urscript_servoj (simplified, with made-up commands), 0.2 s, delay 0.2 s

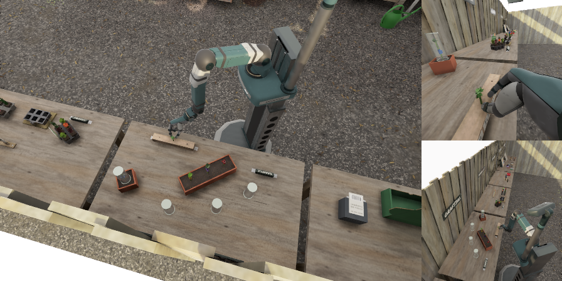R joints -10 66 112 -54 58, 605 134 60, 38 58 -72, 84 -54 0, 7, tips 15 31 124, 16 62 125, 7 44 73. Torso joints 818. Base. Camera 614 871 1376, -15 -43 -89, -96 28 2
servoj([-0.1754, 1.1593, 1.9574, -0.9350, 1.0126])
rq_move(236)
set_thumb([0.015, 0.031, 0.124])
set_index([0.016, 0.062, 0.125])
set_middle([0.007, 0.044, 0.073])
set_torso([0.818])
set_base([0.000, 0.000, 0.0000])

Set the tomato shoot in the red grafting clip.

servoj([-0.2014, 1.1864, 1.8987, -0.9036, 1.0161])
rq_move(250)
set_thumb([0.015, 0.033, 0.124])
set_index([0.016, 0.060, 0.124])
set_base([0.000, 0.000, 0.0001])
